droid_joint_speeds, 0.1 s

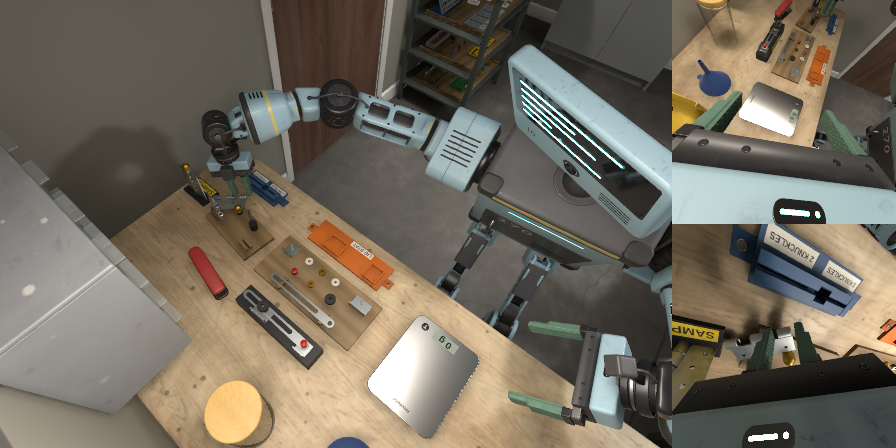R joints -14 106 26 45 -56 90 112, 409 -728 42, 7 21 -97, -52 84 15, 29. L joints 115 20 -36 89 -82 94 -14, 523 37 303, 8 -76 -64, -100 -10 0, 110. Torso joints 369. Base. Camera 813 -127 917, -45 -31 -84, -57 82 0

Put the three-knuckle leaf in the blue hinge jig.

[-0.01, -0.03, -0.02, 0.08, 0.00, -0.07, 0.04, 0.74, 0.00, 0.00, 0.00, 0.00, 0.00, 0.00, 0.00, 0.00, 0.000, 0.000, 0.000, 0.00]
